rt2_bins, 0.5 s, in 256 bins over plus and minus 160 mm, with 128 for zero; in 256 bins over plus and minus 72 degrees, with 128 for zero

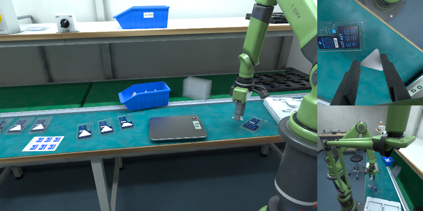R 250 -203 49, 0 0 -100, -6 100 0, 39. Camera 23 581 490, 57 -69 -45, -78 -63 -2

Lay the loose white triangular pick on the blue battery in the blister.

0 102 95 116 128 128 124 166
